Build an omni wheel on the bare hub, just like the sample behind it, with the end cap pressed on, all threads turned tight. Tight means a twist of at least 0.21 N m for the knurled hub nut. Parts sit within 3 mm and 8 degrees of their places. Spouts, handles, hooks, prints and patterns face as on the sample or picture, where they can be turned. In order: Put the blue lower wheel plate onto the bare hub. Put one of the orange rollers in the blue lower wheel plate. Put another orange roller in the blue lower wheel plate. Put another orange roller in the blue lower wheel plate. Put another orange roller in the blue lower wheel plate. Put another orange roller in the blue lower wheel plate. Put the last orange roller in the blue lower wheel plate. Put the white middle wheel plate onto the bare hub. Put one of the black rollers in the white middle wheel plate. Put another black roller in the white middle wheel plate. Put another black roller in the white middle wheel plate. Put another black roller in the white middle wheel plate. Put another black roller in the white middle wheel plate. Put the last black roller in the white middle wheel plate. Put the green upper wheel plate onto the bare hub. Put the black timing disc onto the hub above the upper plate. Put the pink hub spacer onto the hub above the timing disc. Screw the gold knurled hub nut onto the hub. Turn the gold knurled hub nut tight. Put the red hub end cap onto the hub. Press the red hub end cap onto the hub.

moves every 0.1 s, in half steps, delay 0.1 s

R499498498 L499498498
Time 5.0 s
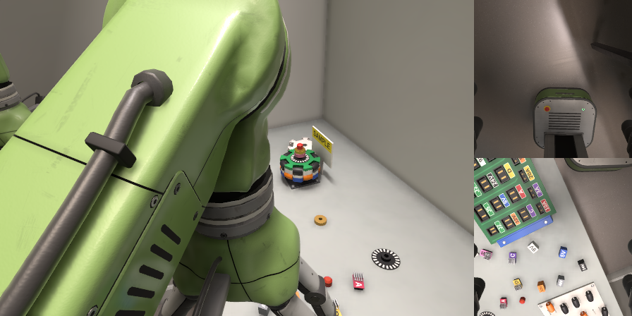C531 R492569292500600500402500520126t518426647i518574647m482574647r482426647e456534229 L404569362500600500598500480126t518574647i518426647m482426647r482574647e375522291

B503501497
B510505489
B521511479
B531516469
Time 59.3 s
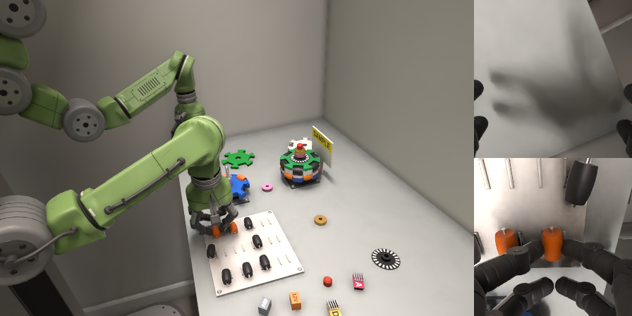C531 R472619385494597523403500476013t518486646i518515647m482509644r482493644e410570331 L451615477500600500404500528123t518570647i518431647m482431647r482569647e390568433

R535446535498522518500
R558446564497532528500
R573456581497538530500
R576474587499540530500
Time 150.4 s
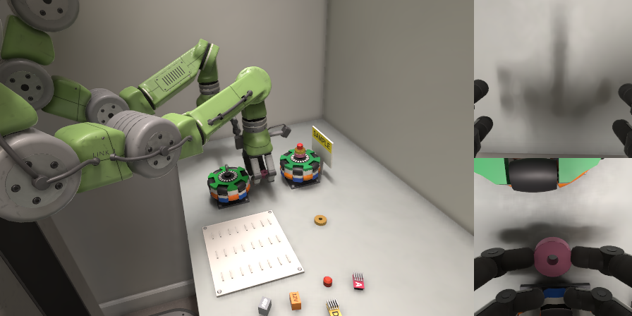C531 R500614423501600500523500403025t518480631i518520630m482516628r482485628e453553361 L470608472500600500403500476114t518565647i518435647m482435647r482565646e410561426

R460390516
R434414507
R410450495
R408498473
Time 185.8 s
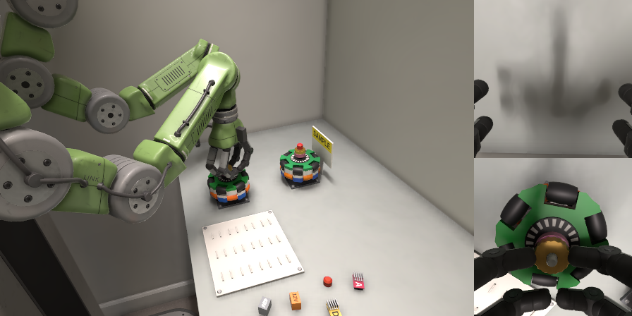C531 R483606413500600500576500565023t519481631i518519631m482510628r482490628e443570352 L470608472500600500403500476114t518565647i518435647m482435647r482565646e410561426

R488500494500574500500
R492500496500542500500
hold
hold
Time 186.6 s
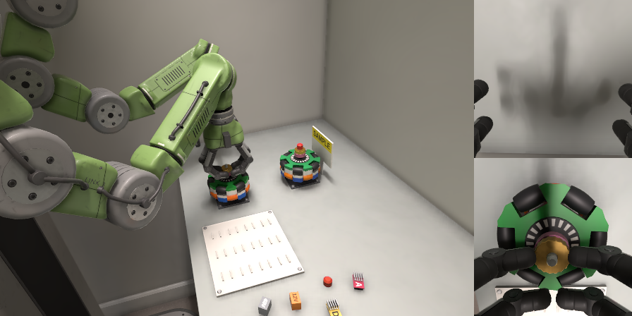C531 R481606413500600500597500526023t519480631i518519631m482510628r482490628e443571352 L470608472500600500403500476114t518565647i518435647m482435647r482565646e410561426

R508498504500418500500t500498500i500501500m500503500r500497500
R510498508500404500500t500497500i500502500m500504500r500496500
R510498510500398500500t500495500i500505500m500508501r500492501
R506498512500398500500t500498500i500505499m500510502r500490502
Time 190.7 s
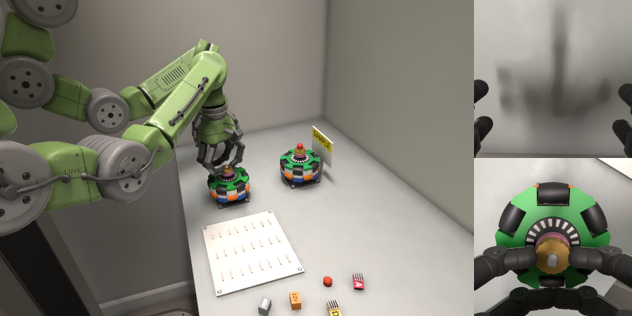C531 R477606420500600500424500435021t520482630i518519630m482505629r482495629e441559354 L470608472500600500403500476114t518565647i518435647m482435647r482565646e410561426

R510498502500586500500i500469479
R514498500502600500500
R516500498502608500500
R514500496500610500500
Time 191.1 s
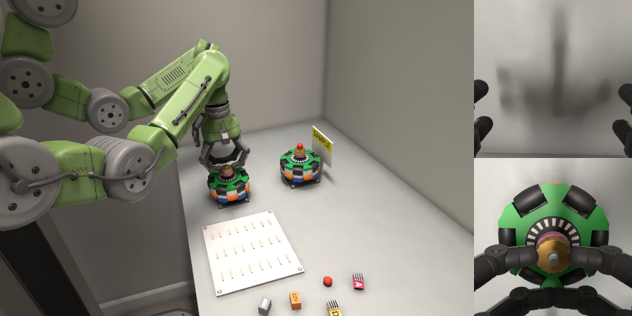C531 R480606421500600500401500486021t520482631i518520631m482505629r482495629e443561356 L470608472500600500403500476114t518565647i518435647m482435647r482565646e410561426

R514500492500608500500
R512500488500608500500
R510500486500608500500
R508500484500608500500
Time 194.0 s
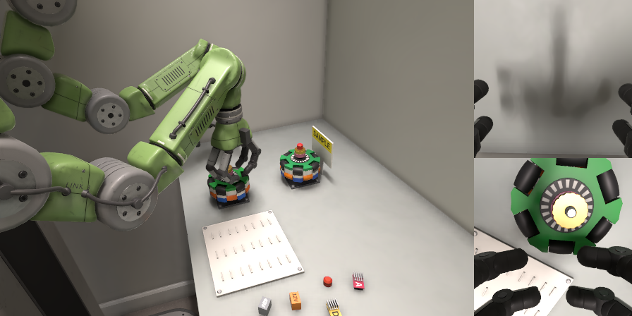C531 R487602404500600500565499576037t518473631i518527631m482520630r482479631e443567347 L470608472500600500403500476114t518565647i518435647m482435647r482565646e410561426

R528510452498430500500
R528510452500430500500
R530510452500430500500
R530510452500430498500
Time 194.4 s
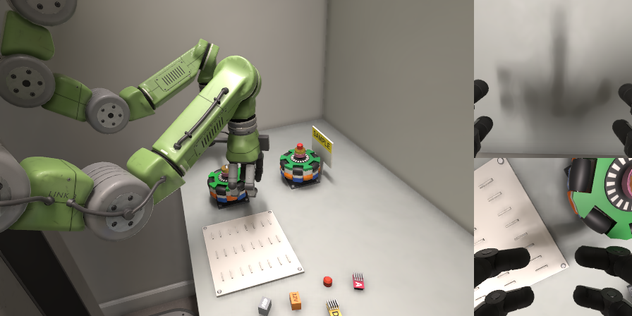C531 R495605393500600501510499599034t518475630i518525631m482524630r482476631e443565340 L470608472500600500403500476114t518565647i518435647m482435647r482565646e410561426

R528510452500430498500
R528510452498430500500
R530512454498430500500
R530512454500430498500
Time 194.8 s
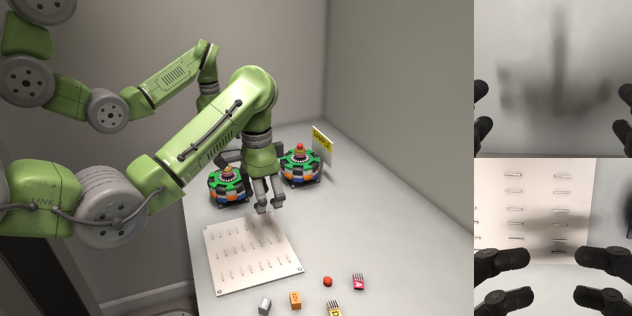C531 R501607383500600500465500594034t519475630i518525631m482524630r482476631e442565337 L470608472500600500403500476114t518565647i518435647m482435647r482565646e410561426

R528512452500428498500
R528512452500428500500
R528512454500430500500
R530512454500430498500
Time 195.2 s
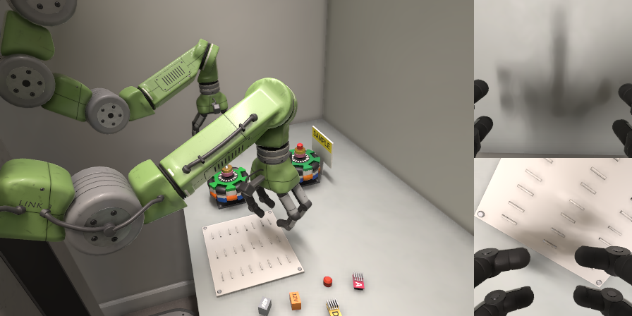C531 R508610372499600501417499556034t519475630i518525631m482524630r482476631e443563334 L470608472500600500403500476114t518565647i518435647m482435647r482565646e410561426

R530514454498430498500
R528514454498430498500
R528514454500430498500
R528516452500430498500
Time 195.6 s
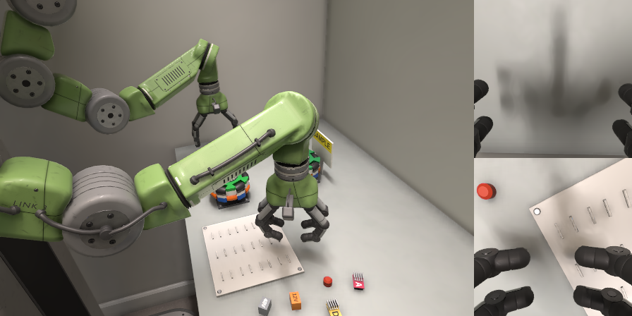C531 R515614362500600500400500507034t519475630i518525631m482524630r482476631e445562332 L470608472500600500403500476114t518565647i518435647m482435647r482565646e410561426

R528516454500430498500
R528516456498430500500
R526520458498432500500
R518524468500446498500
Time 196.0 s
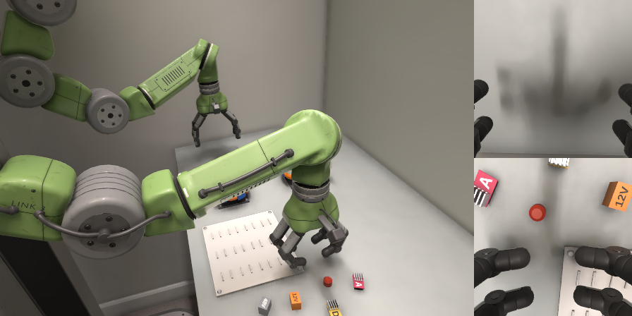C531 R522618352500600500410500455034t519475630i518525631m482524630r482476631e448561330 L470608472500600500403500476114t518565647i518435647m482435647r482565646e410561426

R510526480500464498500
R504516490
R500504496500496498500
Re502468502
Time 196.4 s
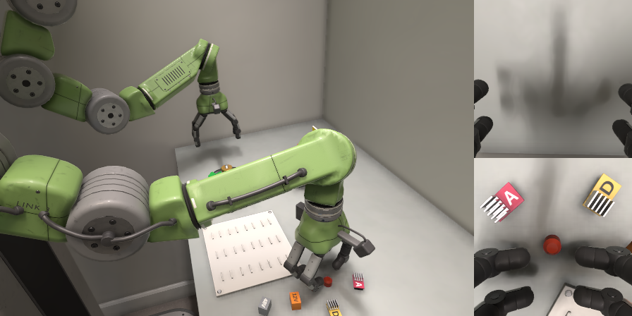C531 R524622348500600500423500437034t519475630i518525631m482524630r482476631e449561330 L470608472500600500403500476114t518565647i518435647m482435647r482565646e410561426

R498498500500500500500
hold
R500502500
R500518500
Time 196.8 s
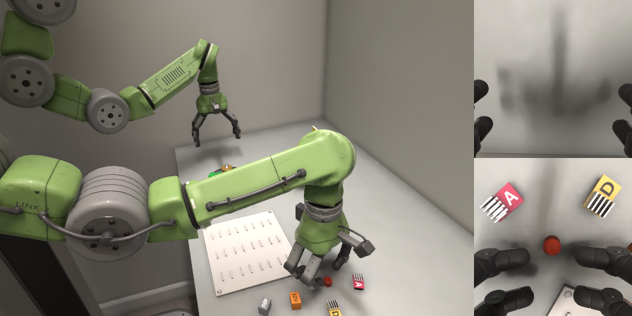C531 R524622348500600500423500436034t519475630i518525631m482524630r482476631e449561330 L470608472500600500403500476114t518565647i518435647m482435647r482565646e410561426

R498530498
R498526498
R498514498
R498506500
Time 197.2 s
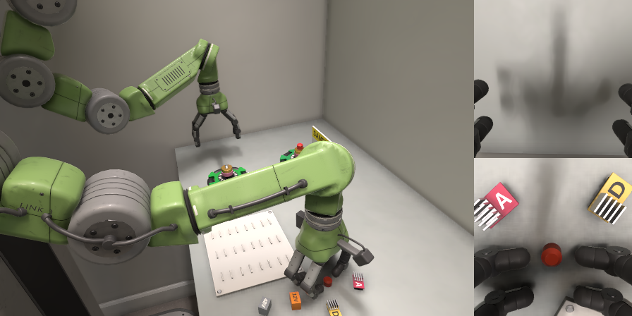C531 R524627348500600500423500436034t519475630i518525631m482524630r482476631e449563330 L470608472500600500403500476114t518565647i518435647m482435647r482565646e410561426

hold
hold
Rm500500501
Rt500503501i500498501m500498501r500502501
Rt500506500i500495500m500496500r500505500
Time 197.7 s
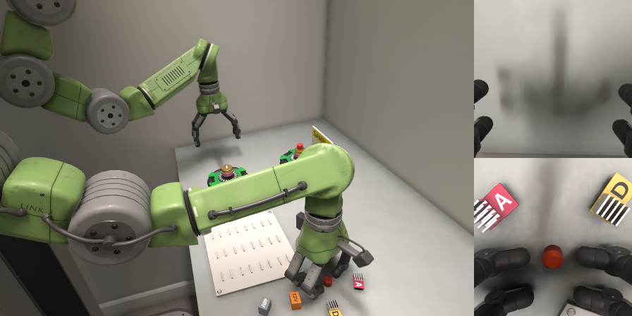C531 R524628348500600500423500436033t519476630i518524630m482524630r482476630e449563330 L470608472500600500403500476114t518565647i518435647m482435647r482565646e410561426

Rt500505500m500495500
Ri500495500m500495500r500505500
Rt500502500i500495500m500496500r500505500
Rm500496501
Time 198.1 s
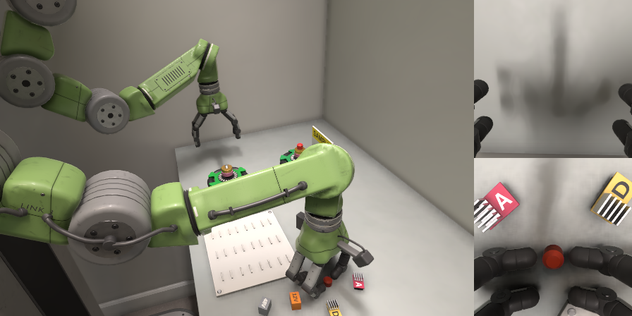C531 R524628348500600500423500436023t519481630i518519630m482519630r482481630e449563330 L470608472500600500403500476114t518565647i518435647m482435647r482565646e410561426

Rt500502501i500496501m500496501r500504501
Rt500503501i500496501m500496501r500504501
Rt500504500i500496500m500495500r500504500
Rt500504500i500495500m500495500r500505500
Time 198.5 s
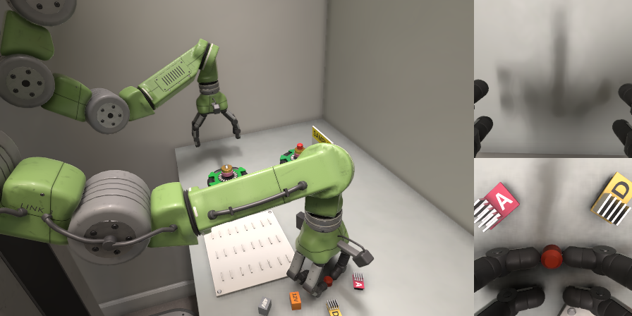C531 R524627348500600500423500436015t519483631i518515631m482515631r482486631e449563330 L470608472500600500403500476114t518565647i518435647m482435647r482565646e410561426

Rt500499500i500499500m500498500r500501500
Rt500501499i500497498m500499499r500502499
R498502498i500495498m500498498r500503498
R498496498t500504498m500497498r500504498
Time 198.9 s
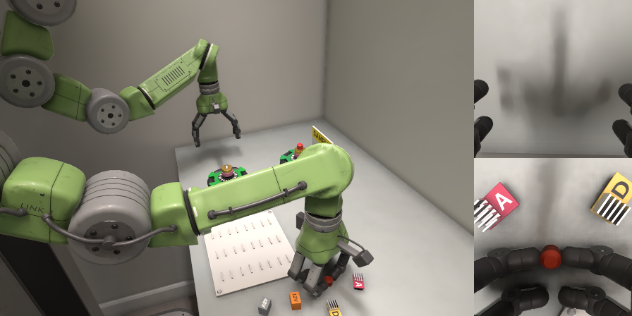C531 R524628348500600500423500436013t519484630i518513630m482511629r482489630e449563330 L470608472500600500403500476114t518565647i518435647m482435647r482565646e410561426

R496486500t500503499m500497499
R492472508t500504499i500495499
R484462522
R464456550
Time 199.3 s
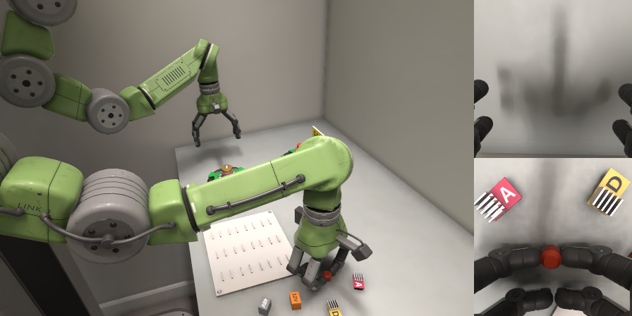C531 R523624350500600500423500436012t519485630i518513631m482509628r482492628e448562330 L470608472500600500403500476114t518565647i518435647m482435647r482565646e410561426

R445454581
R435454597
R433456603
R433460603i500494497m500499500r500501500
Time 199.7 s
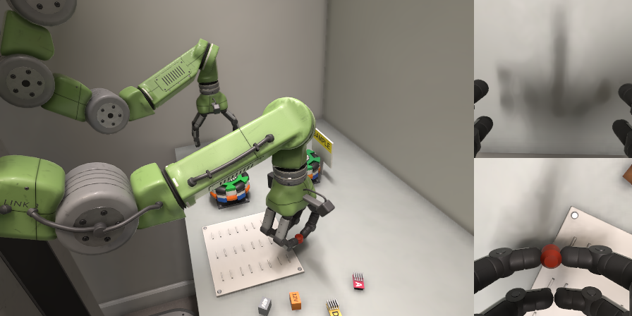C531 R510613370501600500423501436012t519485631i518513631m482508628r482492628e442560333 L470608472500600500403500476114t518565647i518435647m482435647r482565646e410561426

R431462603
R431462603
R431464605
R429466605
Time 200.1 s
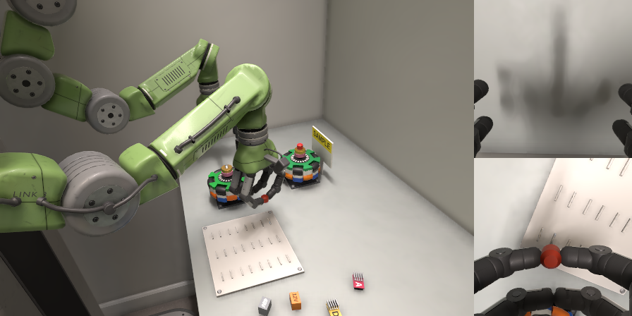C531 R495605393501600499423500436012t519485631i518513631m482508628r482493628e441558340 L470608472500600500403500476114t518565647i518435647m482435647r482565646e410561426

R429468605
R431472603
R437480595
R455494566
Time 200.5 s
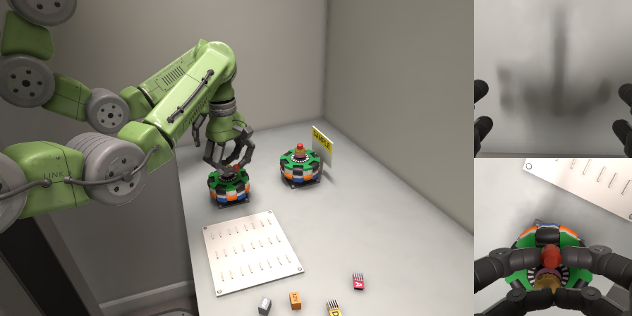C531 R480599415501600499423500436012t519485631i518513631m482508628r482493628e441555351 L470608472500600500403500476114t518565647i518435647m482435647r482565646e410561426

R472508538
R488510514
hold
hold
